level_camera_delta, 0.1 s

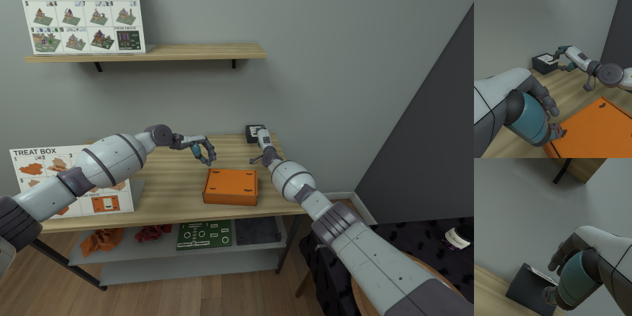R 131 619 915, -7 55 83, -4 -83 55, 32, tips 21 31 153, 30 84 155, 6 84 155. L -124 558 644, 50 85 -17, -39 4 -92, 16, tips 22 -40 153, 30 -76 155, 6 -76 155. Base. Camera 705, 0 65 76, 100 0 0

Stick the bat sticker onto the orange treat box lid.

R499502506500499500498t500502500i500498500m500498500 L500500500500500500501t500500500i500500500m500500500 B500500500
